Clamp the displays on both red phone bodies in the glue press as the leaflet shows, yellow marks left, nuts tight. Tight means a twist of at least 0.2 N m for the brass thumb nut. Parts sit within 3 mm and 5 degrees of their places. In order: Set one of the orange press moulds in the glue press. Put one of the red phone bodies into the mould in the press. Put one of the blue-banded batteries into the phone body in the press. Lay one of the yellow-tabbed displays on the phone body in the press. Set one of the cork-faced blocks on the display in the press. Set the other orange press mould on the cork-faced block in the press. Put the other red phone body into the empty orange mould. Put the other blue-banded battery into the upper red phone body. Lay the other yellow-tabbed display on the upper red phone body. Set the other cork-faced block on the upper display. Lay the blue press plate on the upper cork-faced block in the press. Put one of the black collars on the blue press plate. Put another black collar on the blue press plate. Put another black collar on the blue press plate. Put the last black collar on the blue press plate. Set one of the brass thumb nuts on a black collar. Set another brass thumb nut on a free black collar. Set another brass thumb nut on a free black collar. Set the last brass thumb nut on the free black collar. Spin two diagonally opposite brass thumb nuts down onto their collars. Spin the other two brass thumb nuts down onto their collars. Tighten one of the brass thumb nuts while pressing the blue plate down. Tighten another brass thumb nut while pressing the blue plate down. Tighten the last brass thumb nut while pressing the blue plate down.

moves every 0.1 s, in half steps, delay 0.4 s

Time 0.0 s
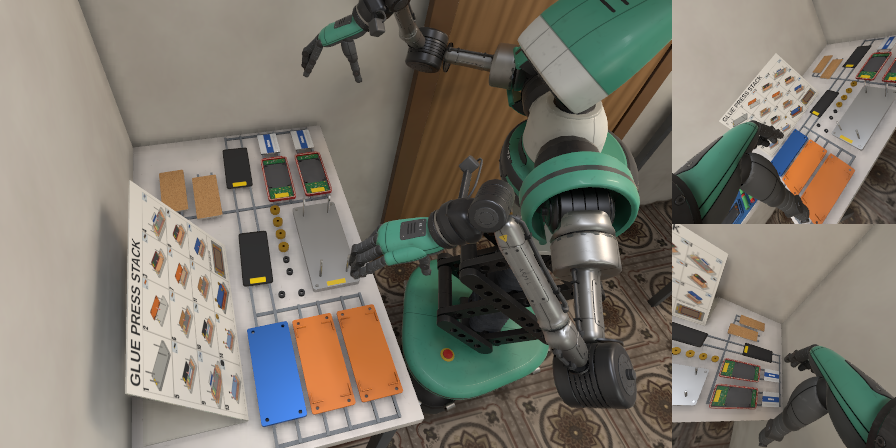C551 R506654482501600500401501517096t515488623i521606624m504606625r487607622l472604602e568664527 L530664360501600500599499484096t515512623i521394624m504394625r487393622l472396602e604669316

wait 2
Li501500500r500511501l500502501
Li502500500m501500500r500542494l502524507
Lm502500500r502564467l506554496
Li502500500r503552448l507562468
Lr502523454l504539454
Lr501504475l502513465
Ll500500485
Li500501500r500500497l501499494
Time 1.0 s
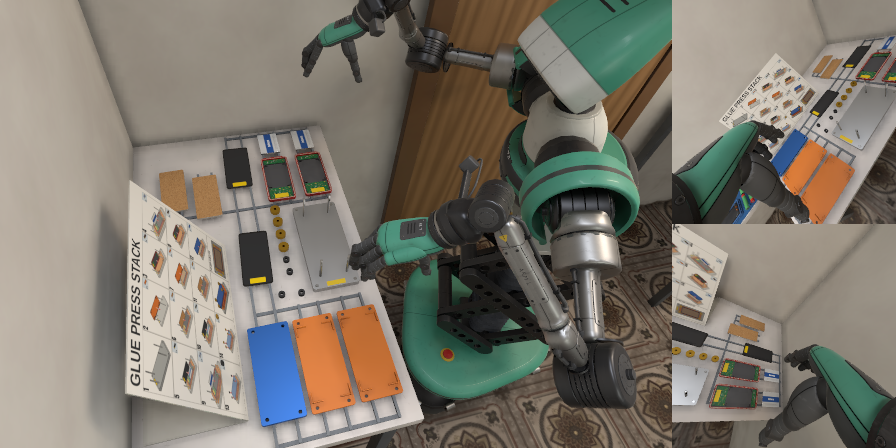C551 R506654482501600500401501517096t515488623i521606624m504606625r487607622l472604602e568664527 L530664360501600500599499484096t515512623i523395624m505394625r488436614l474422609e604669316

L500510498500498500500t500499500m500501500r500500498l501500498
L501526496500494500500l501500498
L501550494500490500500l500500498
L502574492500486500500l500500499
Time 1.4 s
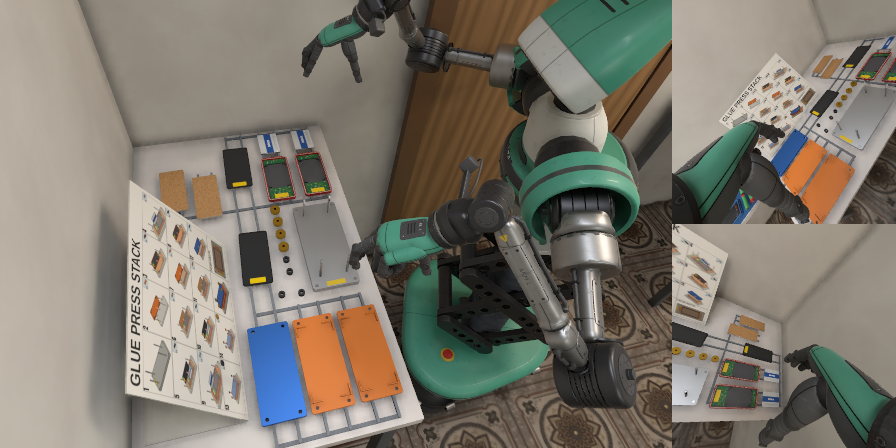C551 R506654482501600500401501517096t515488623i521606624m504606625r487607622l472604602e568664527 L530664360501600500599499484096t515512623i524395624m506394625r490460568l478462564e604669316

L502590490500482502500l500500499
L502598490500482502500
R502498500 L502600488500482502500e553554523
L500600488500480500500
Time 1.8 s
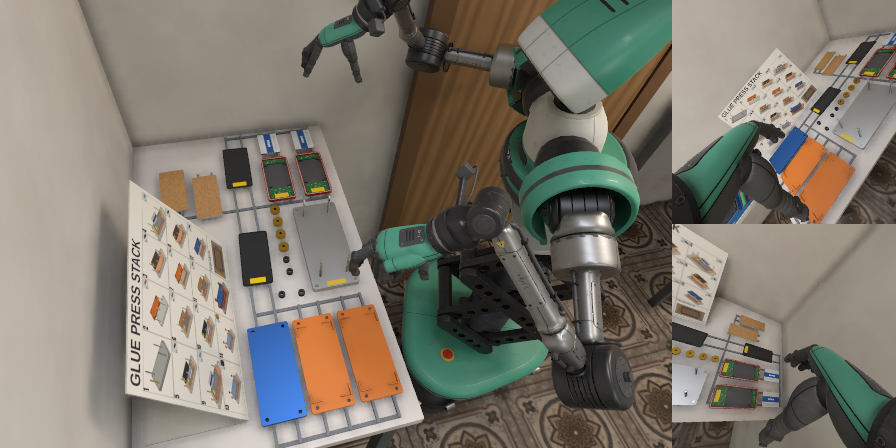C551 R506654482501600500401501517096t515488623i521606624m504606625r487607622l472604602e568664527 L530669360501600500599499488096t515511623i524396624m506395625r490460566l479461560e606674317

L500600488500480500500
L502600490500480502500
L502598490500482502500
L502592490502484502500
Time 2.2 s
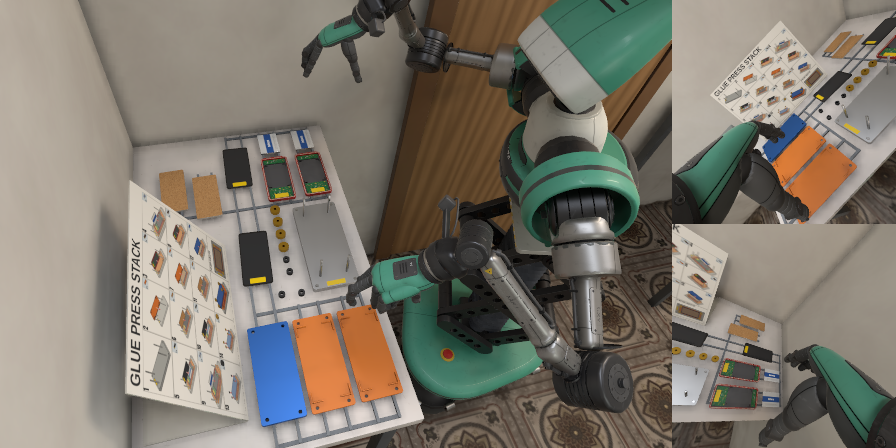C551 R506654482501600500401501517096t515488623i521606624m504606625r487607622l472604602e568664527 L530687358500600500600500499096t515511623i524396624m506395625r490460566l479461560e616687321

L502576492500488500500e534512513
L501554496500492500500e519504508
L500530498500494500500
hold
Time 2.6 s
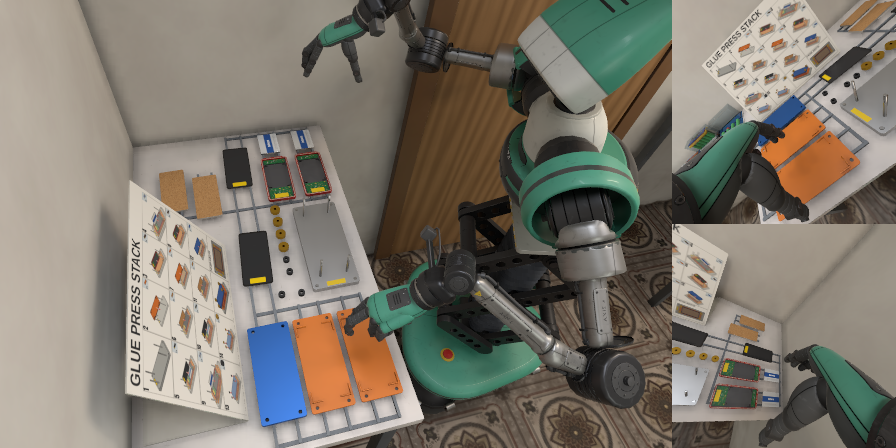C551 R506654482501600500401501517096t515488623i521606624m504606625r487607622l472604602e568664527 L531711355500600500599500516096t515511623i524396624m506395625r490460566l479461560e627695326

hold
hold
hold
hold
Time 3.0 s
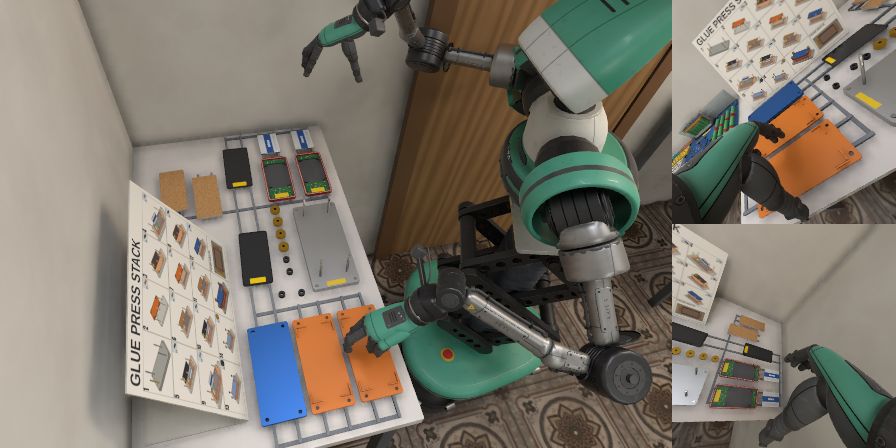C551 R506654482501600500401501517096t515488623i521606624m504606625r487607622l472604602e568664527 L531724354499600500597500523096t515511623i524396624m506395625r490460566l479461560e632697328

hold
L500498500
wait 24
L496512497501500494500
L493526495502500488500
L493528495502500490500
L496522497
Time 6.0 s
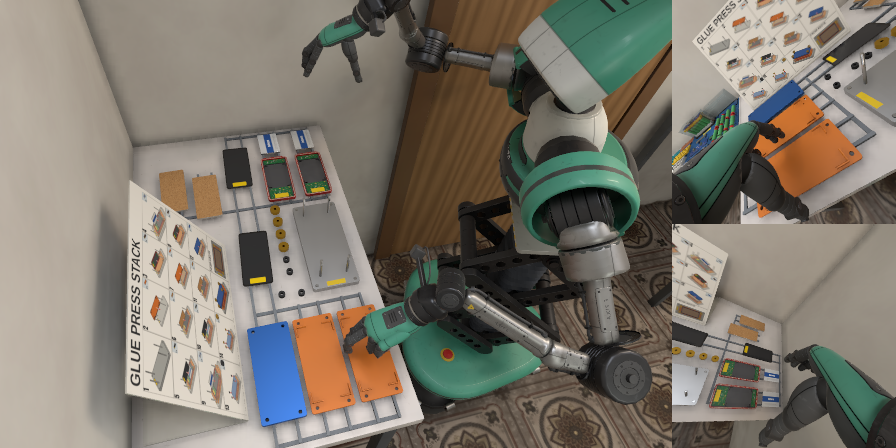C551 R506654482501600500401501517096t515488623i521606624m504606625r487607622l472604602e568664527 L531724354499600500597501523096t515511623i524396624m506395625r490460566l479461560e632697328

L500516500500500498500
L502512500
L500506500
hold
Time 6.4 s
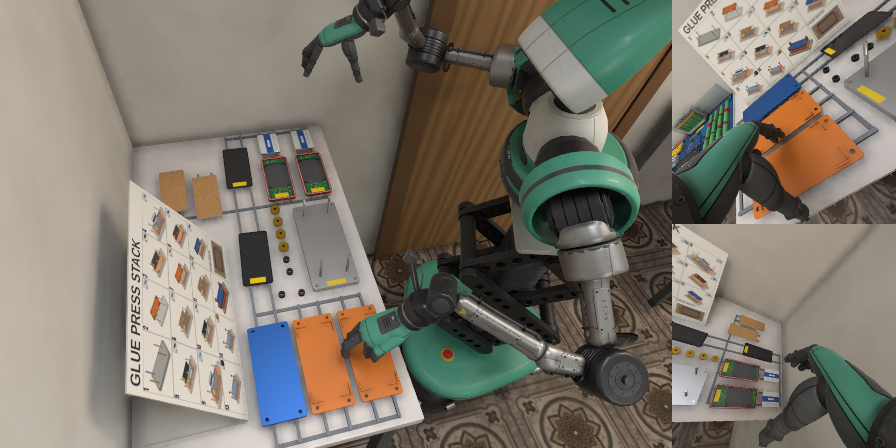C551 R506654482501600500401501517096t515488623i521606624m504606625r487607622l472604602e568664527 L530728353505600501597495523096t515511623i524396624m506395625r490460566l479461560e629696327

L504500501
L509500504
L513500505
L516498503
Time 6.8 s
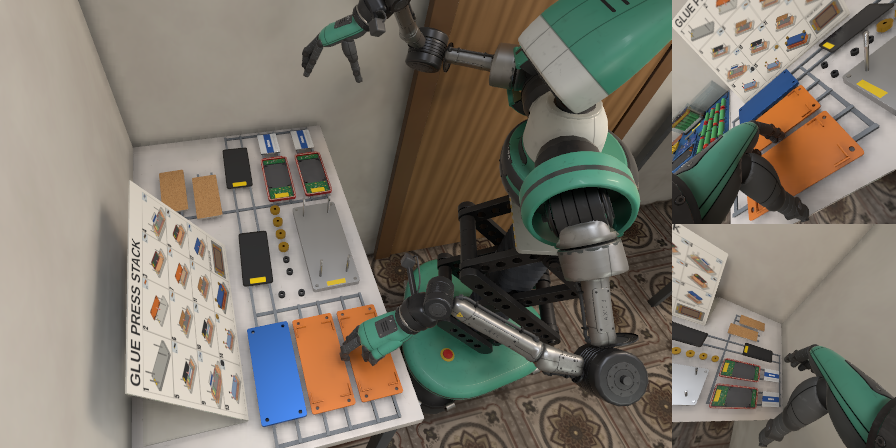C551 R506654482501600500401501517096t515488623i521606624m504606625r487607622l472604602e568664527 L530730353506600501597494523096t515511623i524396624m506395625r490460566l479461560e629697327

L512498502
L508500502
L504498501
L500494500
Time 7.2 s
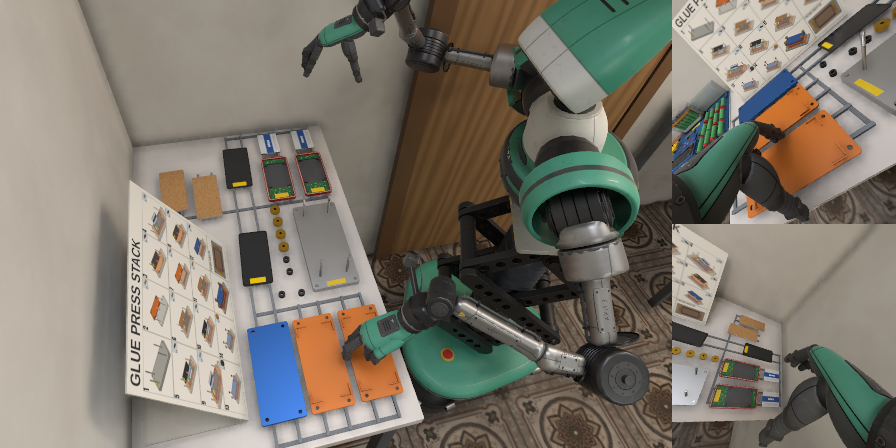C551 R506654482501600500401501517096t515488623i521606624m504606625r487607622l472604602e568664527 L531731353506600501597494523096t515511623i524396624m506395625r490460566l479461560e631697328

L496488499
L494482499
L496486499
hold
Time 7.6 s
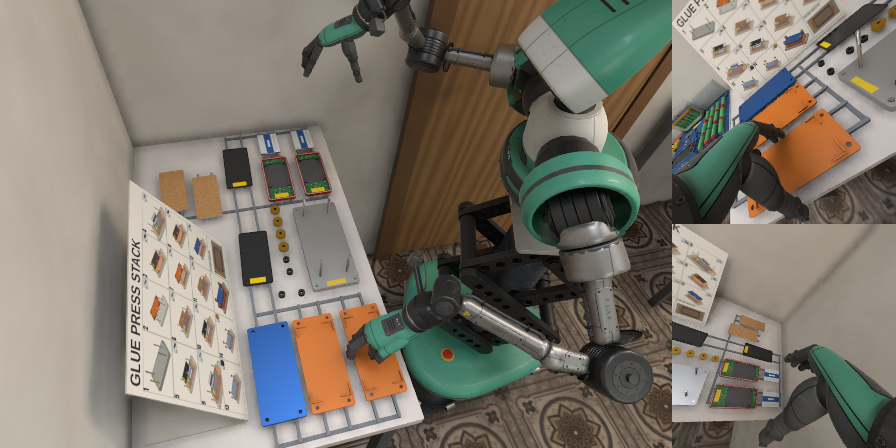C551 R506654482501600500401501517096t515488623i521606624m504606625r487607622l472604602e568664527 L533730354506600501597494523096t515511623i524396624m506394625r490460566l479461560e632697329

hold
hold
hold
hold
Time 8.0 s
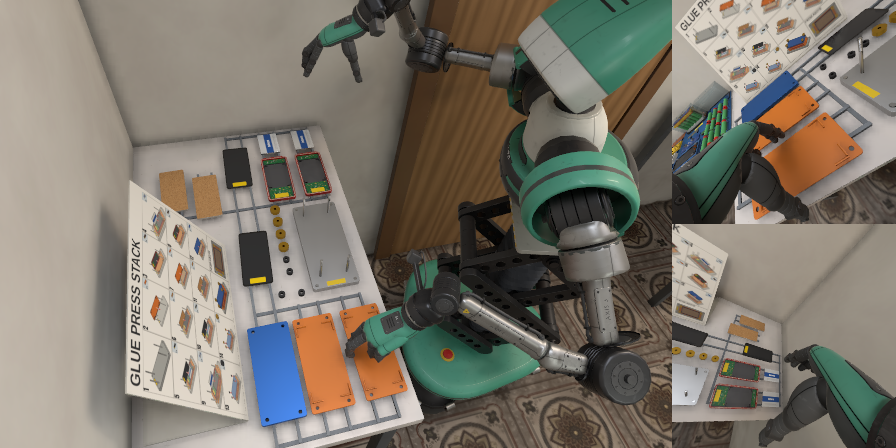C551 R506654482501600500401501517096t515488623i521606624m504606625r487607622l472604602e568664527 L532728354506600501597494523096t515511623i524396624m506395625r490460566l479461560e631697328

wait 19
L494506499498498508500
L490512498498496512500
L494518501498498510500
L498518502
L500518500e504498499
L500514500e502496498
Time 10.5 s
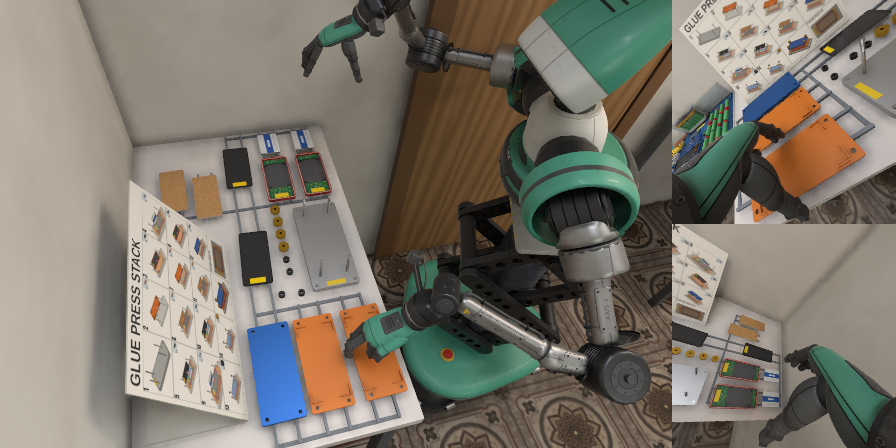C551 R506654482501600500401501517096t515488623i521606624m504606625r487607622l472604602e568664527 L531729353503600501597497524096t515511623i524396624m506395625r490460566l479461560e631697328

L500508500e502498500
hold
hold
L500500500
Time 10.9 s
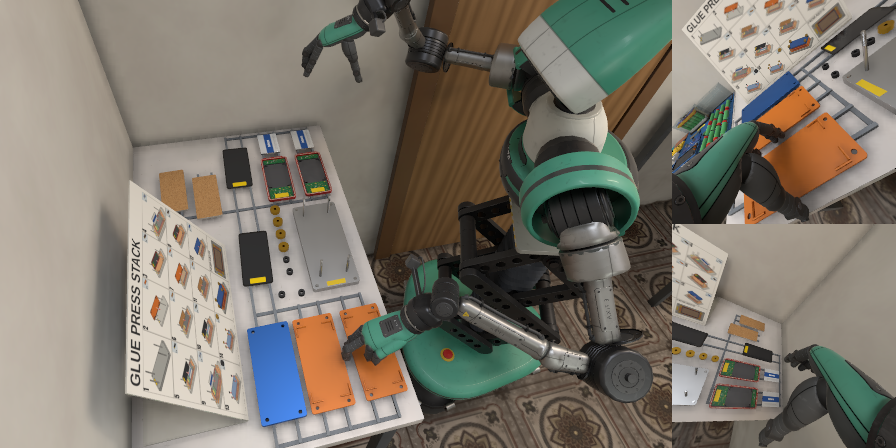C551 R506654482501600500401501517096t515488623i521606624m504606625r487607622l472604602e568664527 L531732353500600500597500524096t515511623i524396624m506395625r490460566l479461560e633698329

Lt500495501i500503501m500502500
Lt500490501i500508501m500507500
Li500508501m500511500
Lt500493500i500506500m500505500
Lt500499500i500499500m500505500
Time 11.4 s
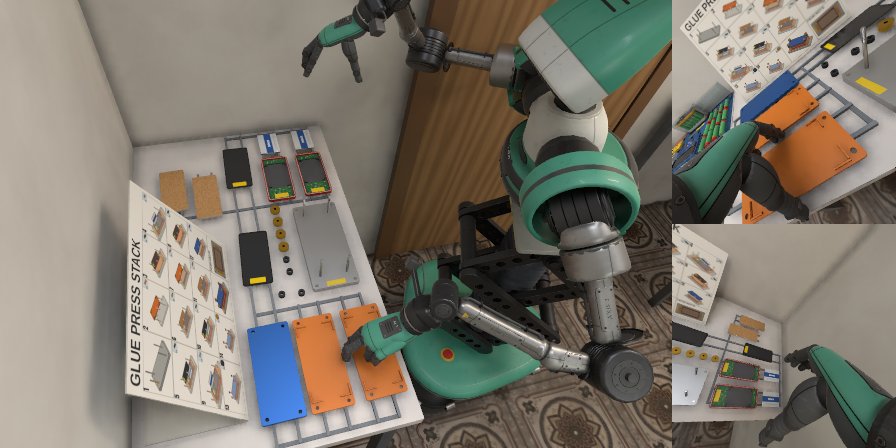C551 R506654482501600500401501517096t515488623i521606624m504606625r487607622l472604602e568664527 L531733353500600500597500524096t515511623i524396624m506395625r490460566l479461560e634698329

Lt500492501i500503501m500502500
Lt500484501i499508501m500506500r500500497l500500498
Lt500477501i499511501m500509500l501500497
Lm500510500r500500497
Lr500500497l501499497
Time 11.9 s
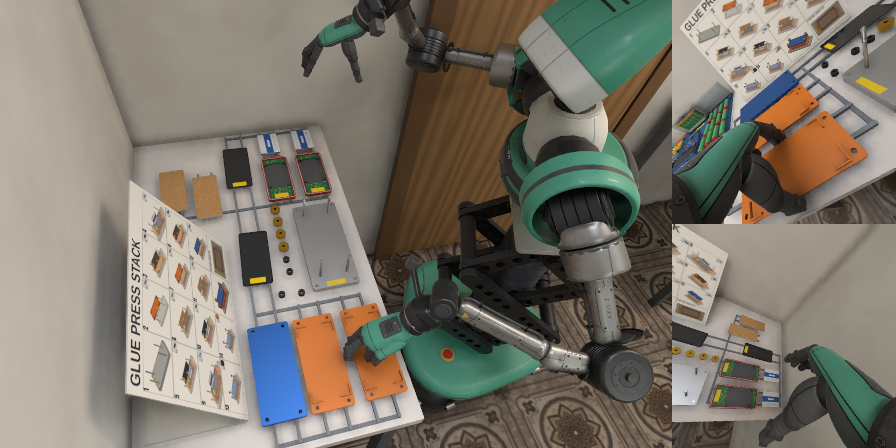C551 R506654482501600500401501517096t515488623i521606624m504606625r487607622l472604602e568664527 L531733353500600500597500524085t515503624i524403625m506402625r490460566l479461560e634698329

Lt501481500r500500497
Ll501500498
Lt501482501r500500497l500500498
L500498500t501483501i500509501m500508500l500500498
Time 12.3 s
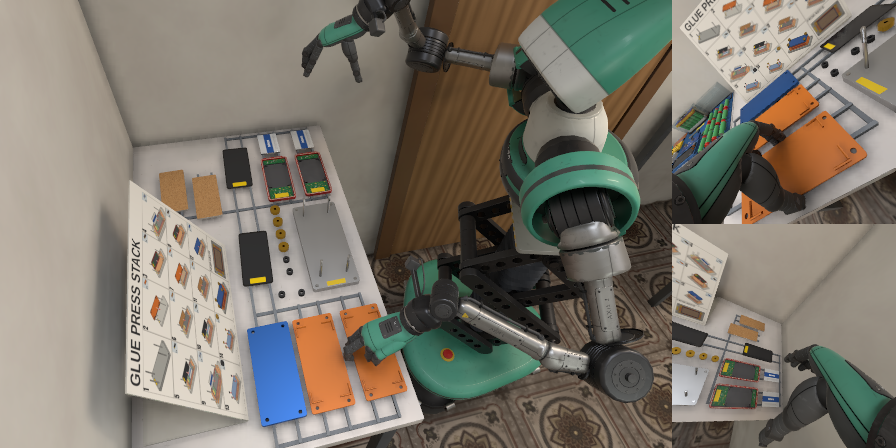C551 R506654482501600500401501517096t515488623i521606624m504606625r487607622l472604602e568664527 L531733353500600500597500524083t515501624i524403625m506403625r490460563l479461557e634698329

L500484500t501485501i500508501r500499497l500500498
L499466504i500507501m500507500l500499498
L495448517t501483501i500508501m500508500
L489436533r499499499
L479432555l500499499
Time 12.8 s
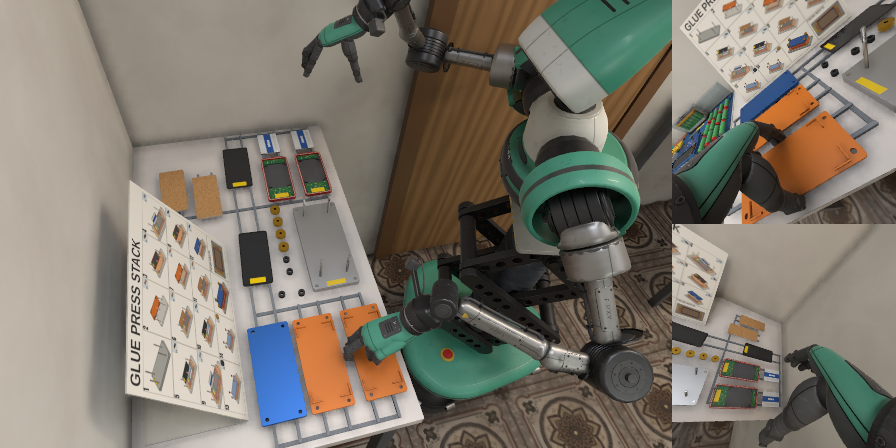C551 R506654482501600500401501517096t515488623i521606624m504606625r487607622l472604602e568664527 L531733353500600500597500524083t515501624i524403625m506403625r490460559l479461554e634698329

L471436574i499508501r500498499e401460466
L469446586t501482501l500499499
L468456588e384418469
L472472578e398416482
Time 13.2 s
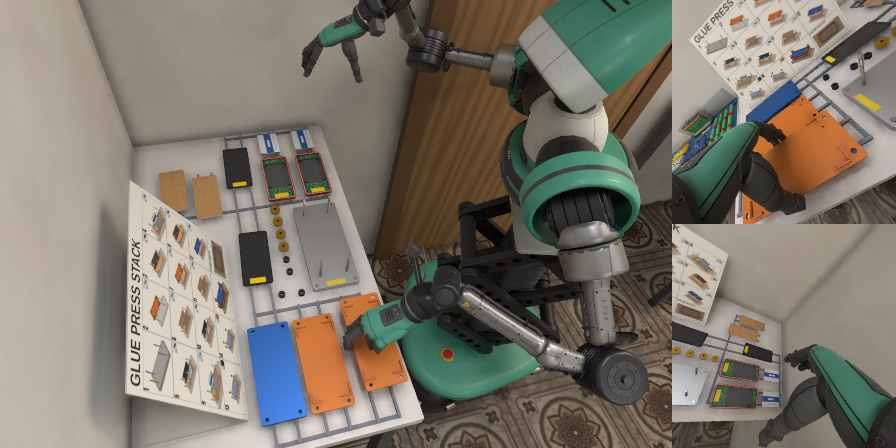C551 R506654482501600500401501517096t515488623i521606624m504606625r487607622l472604602e568664527 L529723357499600500597501524083t515501624i524403625m506403625r490459557l479460552e628697327

L478486561500500500500e420450501
L479494553i500509501m500509500r499499500e438510522
L478498559e438554545
L470498578t501481500
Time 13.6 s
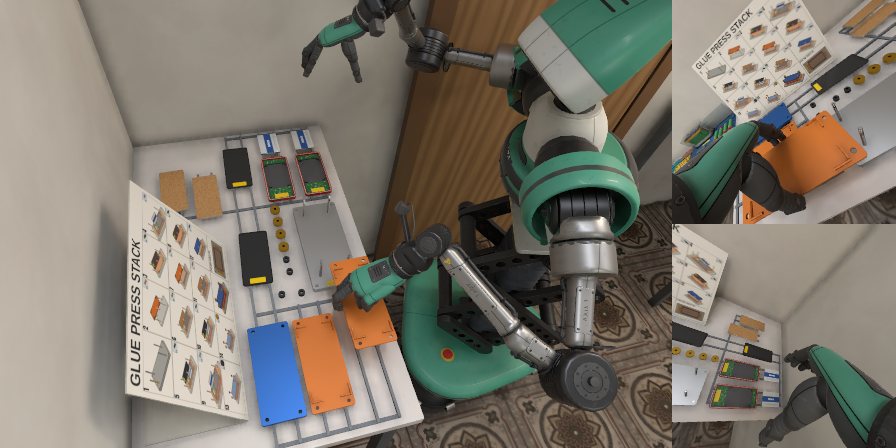C551 R506654482501600500401501517096t515488623i521606624m504606625r487607622l472604602e568664527 L523712374499600499597501524083t515501624i524403625m506403625r490458556l478459551e605685321

L465498595i499509501
L463498603
L463498603t501482501
L466498599502502502500t501484501i500508501m500507500
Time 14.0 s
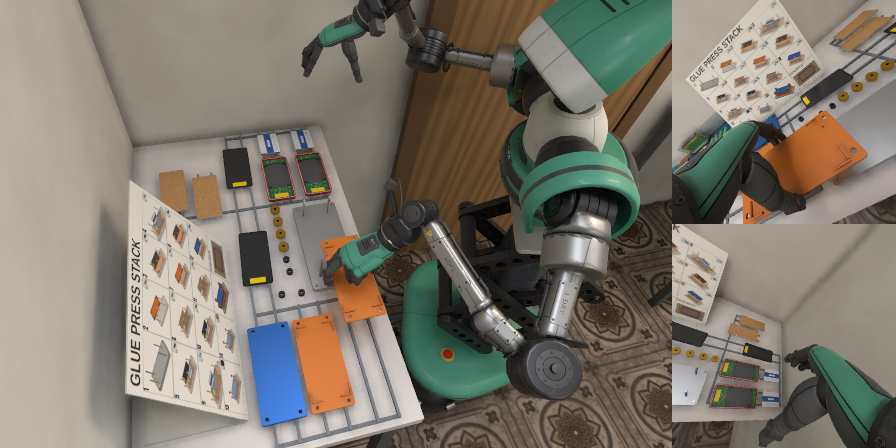C551 R506654482501600500401501517096t515488623i521606624m504606625r487607622l472604602e568664527 L518710386500600499597501525083t515501624i524403625m506403625r490457556l478458551e590684325

L468500588t501486501i500507501m500506500
L478510561t501487501
L489516535i499506501
L497512514
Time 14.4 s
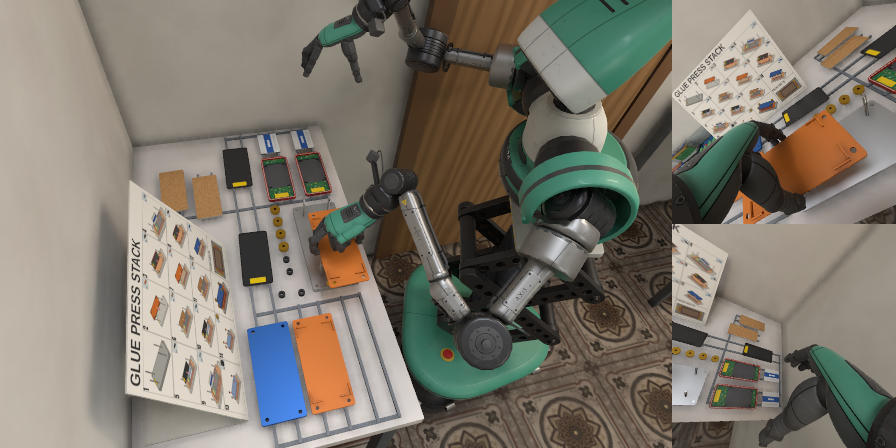C551 R506654482501600500401501517096t515488623i521606624m504606625r487607622l472604602e568664527 L511710404500600499597500524083t515501624i524403625m506403625r490457556l478458551e572696345

L500502502500500500500
Lt500485501i500508501m500507500
hold
L500500498
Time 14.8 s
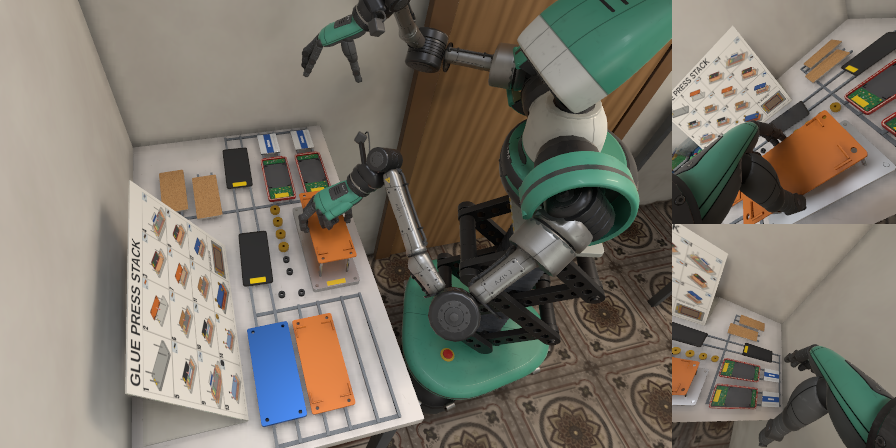C551 R506654482501600500401501517096t515488623i521606624m504606625r487607622l472604602e568664527 L506712421499600500597501523083t516502624i524403625m506403625r490457556l478458551e565699357

L500504500498502500500
L500508502
L500510502498502498500
L500510500
L500510500
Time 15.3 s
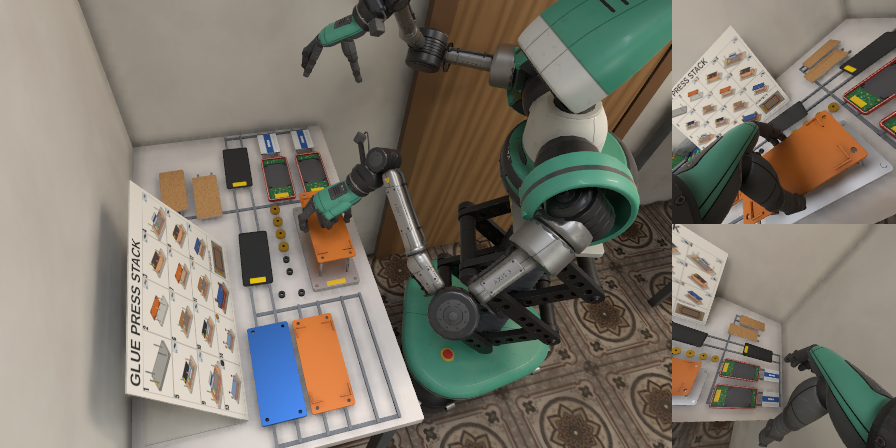C551 R506654482501600500401501517096t515488623i521606624m504606625r487607622l472604602e568664527 L505713422500600500597501523083t516501624i524403625m506403625r490457556l478458551e565699357

L500510500e501498494
L500512500
L500510498
L500510498
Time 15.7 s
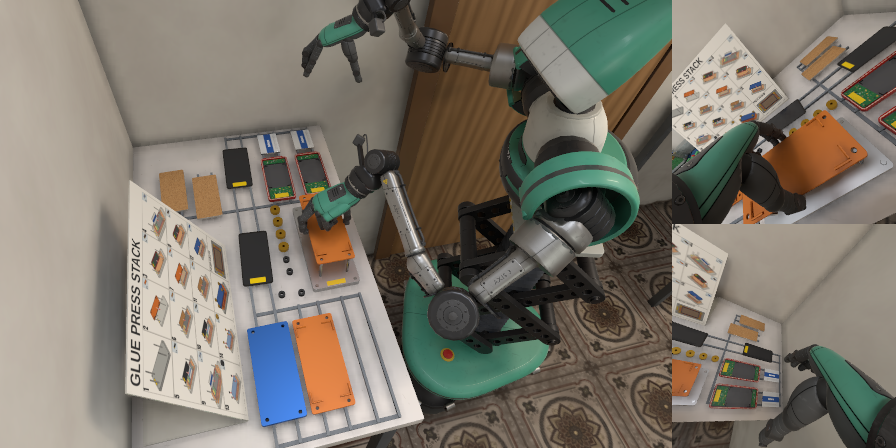C551 R506654482501600500401501517096t515488623i521606624m504606625r487607622l472604602e568664527 L505715422501600498598500522083t516501624i524403625m506403625r490457556l478458551e565699358

L502510500
L502512500
L500512500
L500510500
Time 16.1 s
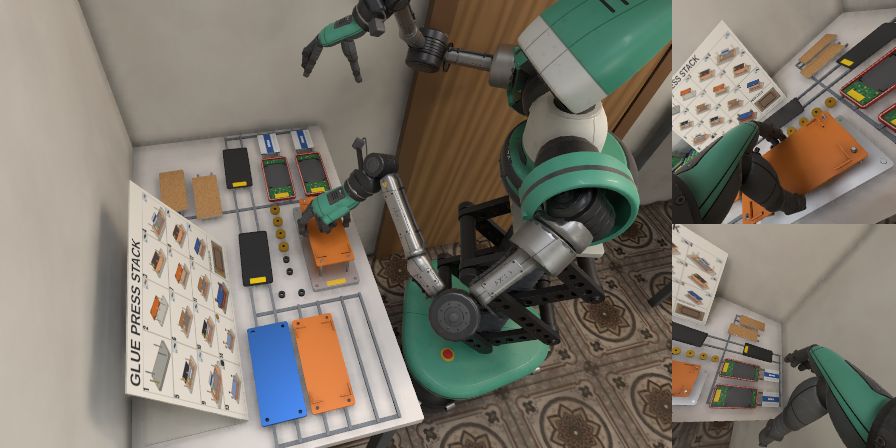C551 R506654482501600500401501517096t515488623i521606624m504606625r487607622l472604602e568664527 L505717422501600498598500522083t516501624i524403625m506403625r490457556l478458551e566699357

L500510500
L500514500
L500514500
L500512500
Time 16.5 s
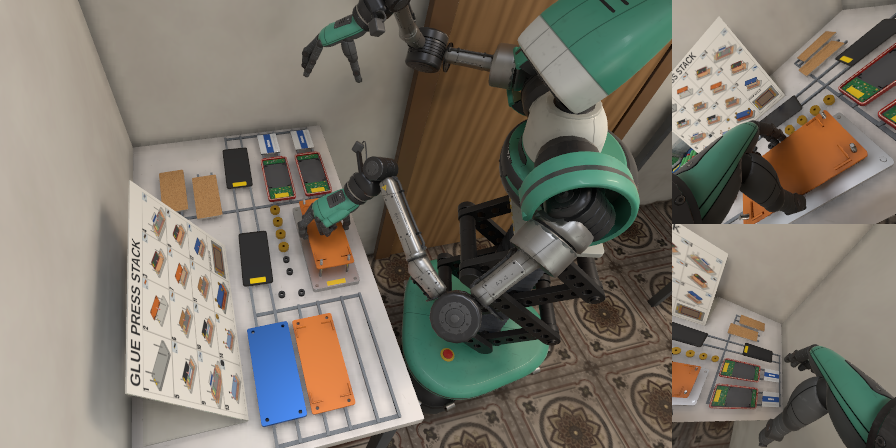C551 R506654482501600500401501517096t515488623i521606624m504606625r487607622l472604602e568664527 L505720422501600498598500522083t516502624i524403625m506403625r490457556l478458551e567700356

L502510500
L502510498t500487501i500507501
L500510500m500506500
L500510500t500488501i499506501
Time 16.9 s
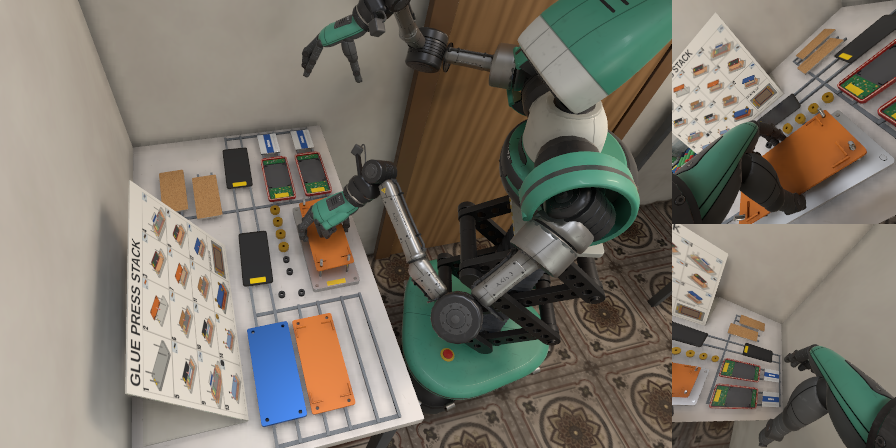C551 R506654482501600500401501517096t515488623i521606624m504606625r487607622l472604602e568664527 L505722422501600498598499522083t516501624i524403625m506403625r490457556l478458551e568701356

L500510500
L500510500
L500510500
L500512500
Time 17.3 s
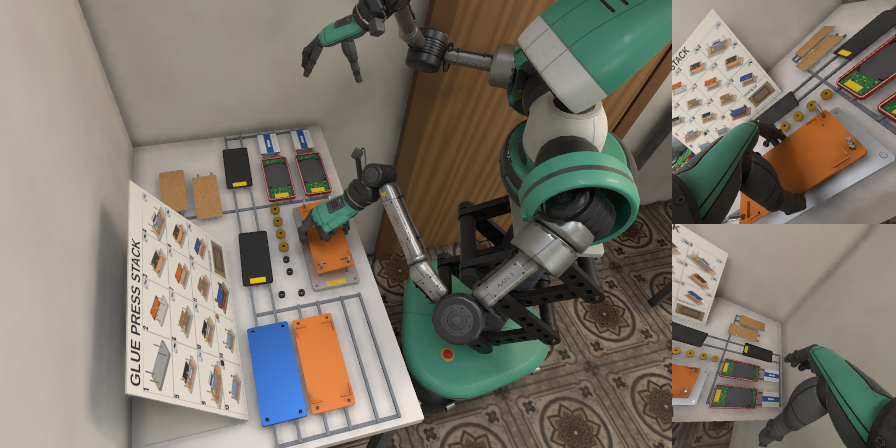C551 R506654482501600500401501517096t515488623i521606624m504606625r487607622l472604602e568664527 L505725422501600498597500522083t516501624i524403625m506403625r490457556l478458551e568701356

L500512498
L502510498t500487501i500507501
L502508500
hold
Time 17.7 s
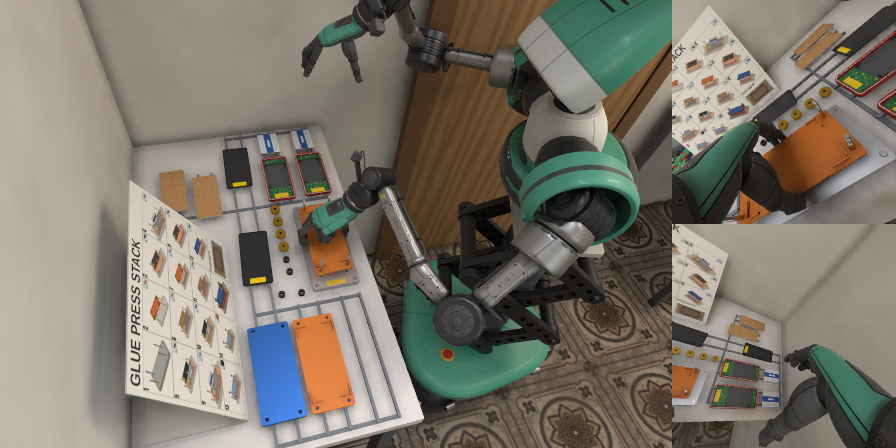C551 R506654482501600500401501517096t515488623i521606624m504606625r487607622l472604602e568664527 L505727422501600498598500522083t516501624i524403625m506403625r490457556l478458551e569702356

hold
L500498500
hold
Lt499491501i500505501m500504500
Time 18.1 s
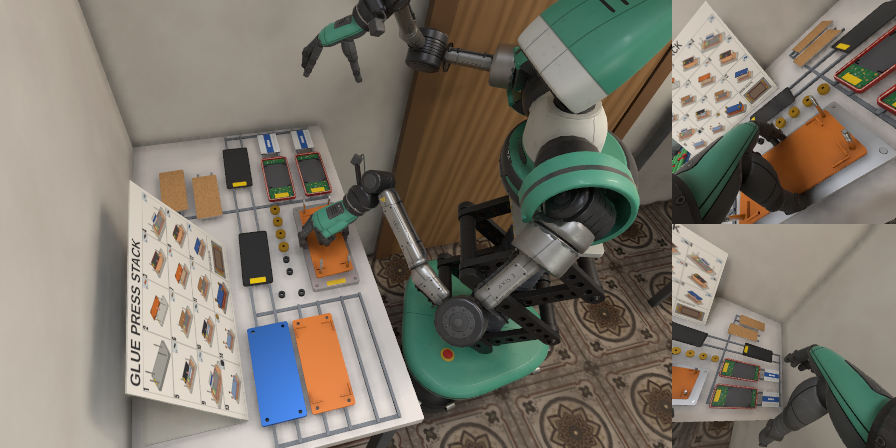C551 R506654482501600500401501517096t515488623i521606624m504606625r487607622l472604602e568664527 L505729422501600498598500522083t516501624i524403625m506403625r490457556l478458551e570703356

Lt500497500i500501500m500501500
Lt500501500i500499500m500499500
Lt500501500i500499500m500499500
Lt500502500i500498500m500498500
Lt500502500i500498500m500497500
Lt500504500i500496500m500496500
Lt500504500i500498500m500498500r500502503l500501504
Li499500500r500501503l500501503
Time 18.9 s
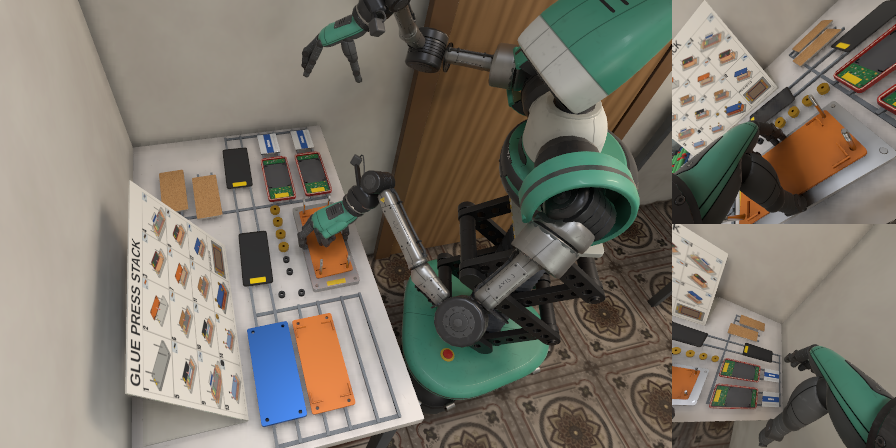C551 R506654482501600500401501517096t515488623i521606624m504606625r487607622l472604602e568664527 L505730422501600498598500522086t516503624i524402625m506402625r490457556l478458551e570703356

Lr500502507l501502506
Lr500500504l501500503
Lt500499500r500500504l500500503
Lr500500502l500500502
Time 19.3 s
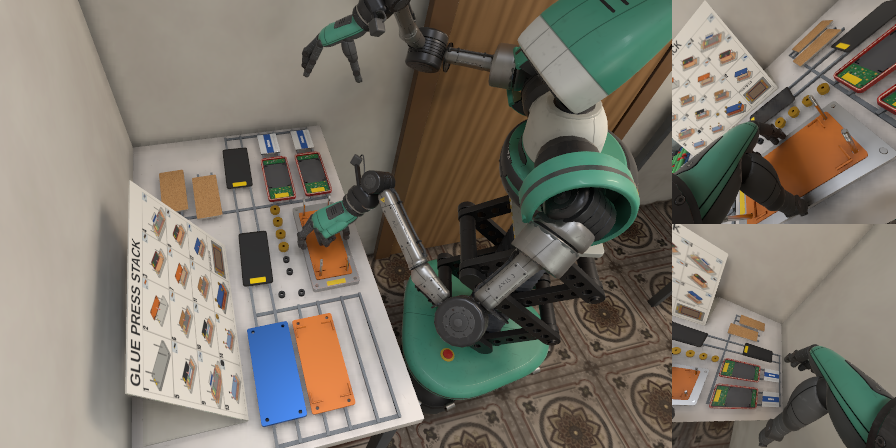C551 R506654482501600500401501517096t515488623i521606624m504606625r487607622l472604602e568664527 L505730422501600498598500522094t516507624i524398625m506399625r490457557l478459551e570703356

Lr500500502
hold
Lr500500501l501500501
Rr500498500 Lr500501501
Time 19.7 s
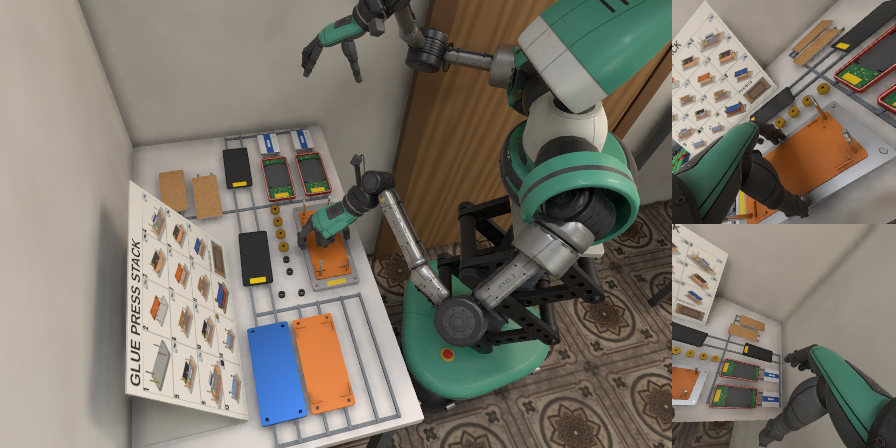C551 R506654482501600500401501517096t515488623i521606624m504606625r487607622l472604602e568664527 L505730422501600498598500522094t516507624i524399625m506399625r490459563l478460557e570703356

Ri501500500m501500500r500475500l501490505
Ri502500500m502500500r501445484l504460505 Lr500501501l500501501
Rr502440459l507438484
Rr503461446l506447457
Ri501500500r501487461l503474456
Rr501499483l500497472
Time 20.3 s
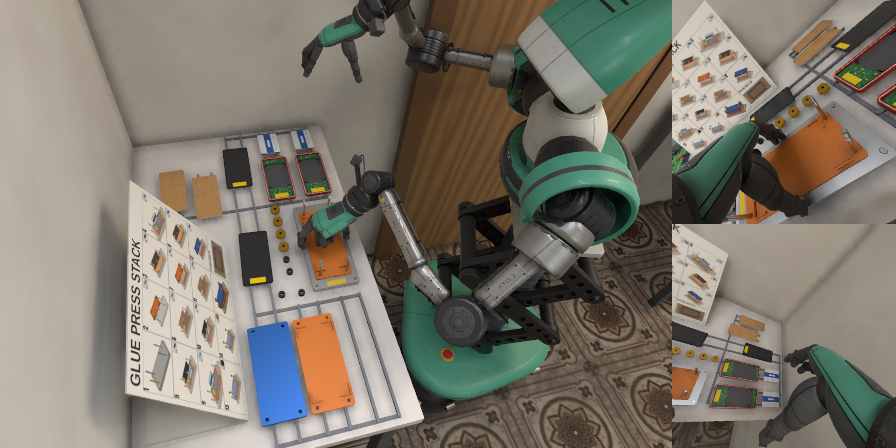C551 R506654482501600500401501517096t515488623i521606624m504606625r487600622l472603603e568664527 L505730422501600498598500522093t516507624i523399625m506399625r490459565l479460559e570703356

Rr500500495l500500492
Rl501500498 L500496500
Rl501500498 L500480500
L500456500
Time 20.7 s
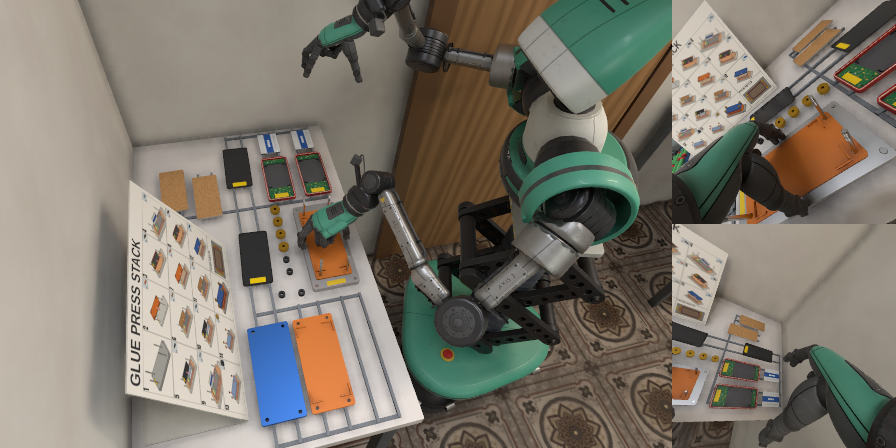C551 R506654482501600500401501517096t515488623i523605624m506606625r490540569l479538566e568664527 L505730422501600498598500522093t516507624i524399625m506399625r490460566l478461560e570703356

L500426498e477476504
L502410490
L503422456500502500500
L503450421
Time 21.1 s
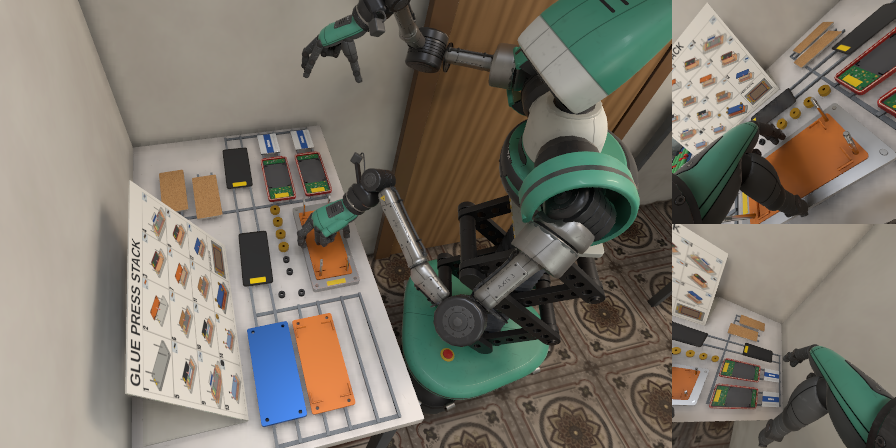C551 R506654482501600500401501517096t515488623i524605624m506606625r490540566l479538561e568664527 L505727422501600498598500522093t516507624i523399625m506399625r490460566l478461560e570703356

L502474398500504500500
L503490391
L504494387502504498500
L504494389502504498500e570448412
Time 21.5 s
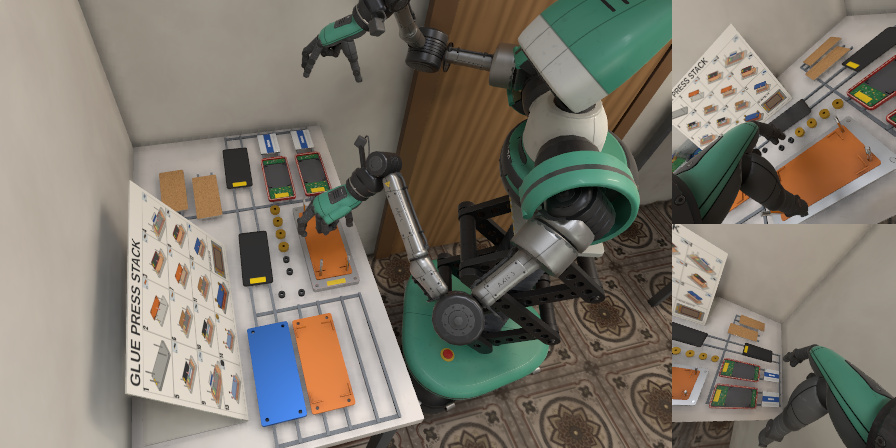C551 R506654483501600499401501517096t515488623i524605624m506606625r490540566l479539560e568664527 L505711416500600498598500521093t516507624i523399625m506399625r490460566l478461560e566697354

L504494389500504498500
L505496393500504500500
L504494409
L502494427500502500500
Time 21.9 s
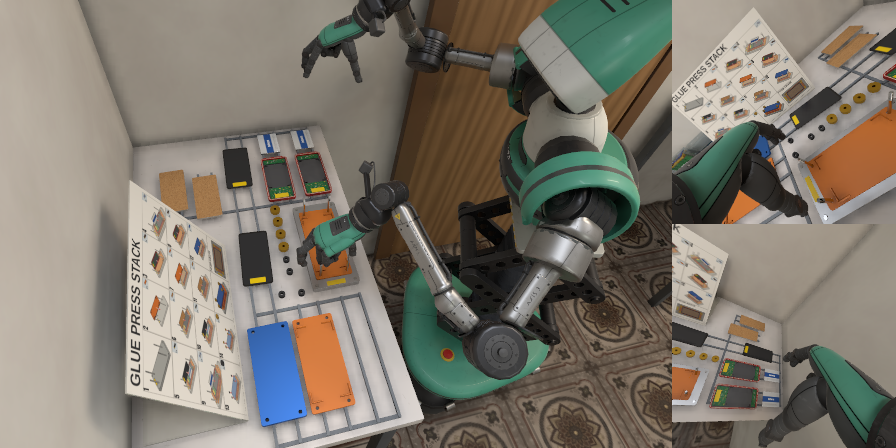C551 R506654482501600500401501517096t515488623i524605624m506606625r490540566l479539560e568664527 L506709395501600499598499519093t516507624i523399625m506399625r490460566l478461560e578692336

L502496439e542446474
L502496449500502500500e533496490
L501498455
L500500467
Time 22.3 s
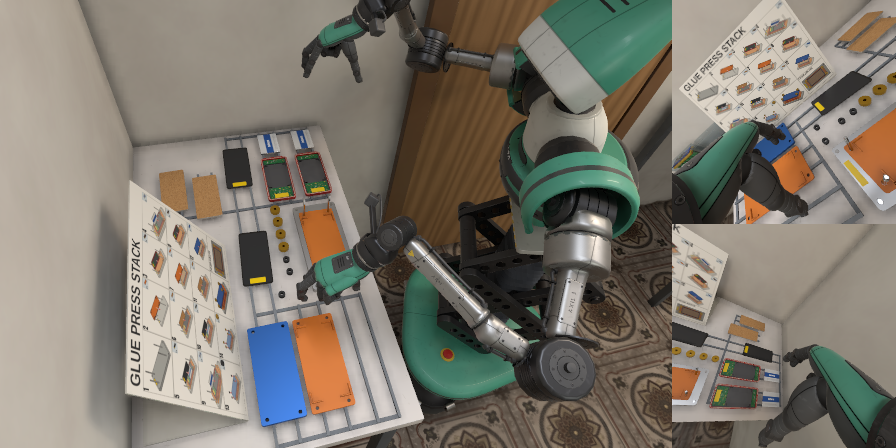C551 R506654482501600500401501517096t515488623i524605624m506606625r490540566l479539560e568664527 L507708374501600500599499516093t516507624i523399625m506399625r490460566l478461560e593676321

L501498486
hold
hold
hold
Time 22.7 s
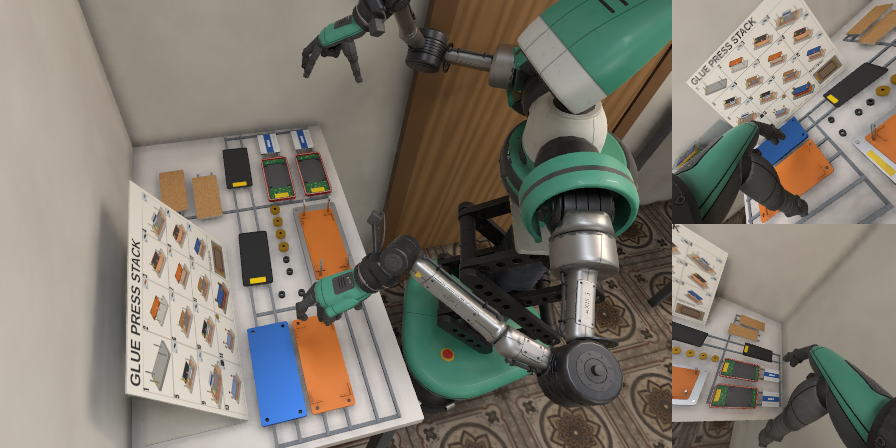C551 R506654482501600500401501517096t515488623i524605624m506606625r490540566l479539560e568664527 L507707361501600500599499515093t516507624i523399625m506399625r490460566l478461560e600673318

hold
B501502501
B505512504
B511526509
B516540514
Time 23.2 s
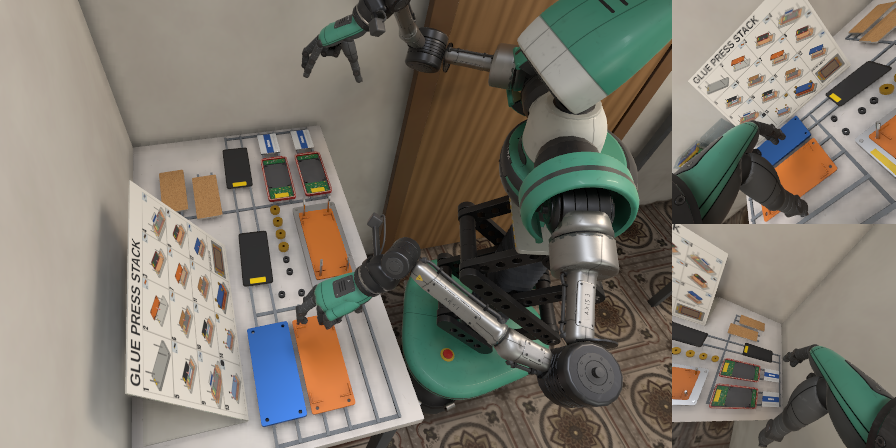C551 R506654482501600500401501517096t515488623i524605624m506606625r490540566l479539560e568664527 L507707360501600500599499515093t516507624i523399625m506399625r490460566l478461560e601674318

B519549518
B520552518
B519548517
B515538513
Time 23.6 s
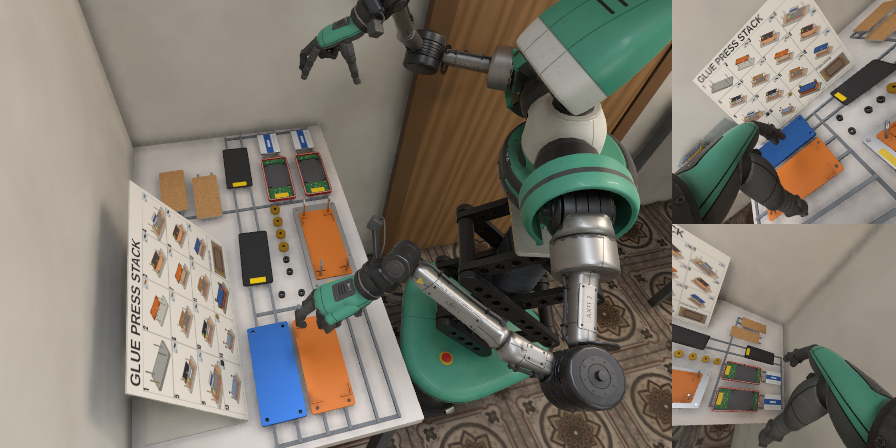C551 R504654478500600499401500515096t515488623i524605624m506606625r490540566l479539560e564664521 L506706356500600499599500516093t516507624i523399625m506399625r490460566l478461560e600674313

B509523509
hold
hold
hold
